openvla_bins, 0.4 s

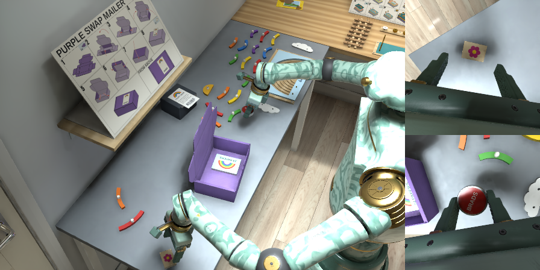R 181 -99 1636, -24 59 77, 30 -71 63, 48. L -95 347 1277, -24 72 65, -36 -69 63, 81. Base. Camera 1272, -1 -67 -74

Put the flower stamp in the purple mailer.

128 128 128 128 128 128 89 124 139 140 128 128 128 188 128 128 128
